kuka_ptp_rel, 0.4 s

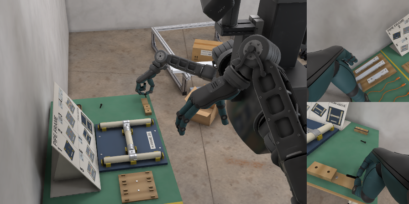R joints -27 36 49 86 81 -75 -37, 305 -627 793, 1 33 -94, 100 -2 0, 0, tips 17 35 106, 19 55 107, 7 43 69, -10 41 61. L joints 120 71 -56 135 108 -110 66, 293 246 1296, 0 0 -100, -100 0 0, 96, tips 15 12 123, 21 -106 124, 4 -106 125, -13 -107 122. Torso joints 338. Base. Camera 544 908 1848, -15 -80 -58, -99 17 2

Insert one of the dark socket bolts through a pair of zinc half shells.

R: PTP_REL {A1 -5.14, A2 -2.40, A3 -0.01, A4 18.91, A5 -10.96, A6 4.17, A7 10.22}
L: PTP_REL {A1 0.02, A2 0.11, A3 0.04, A4 -0.02, A5 0.05, A6 -0.07, A7 -0.14}
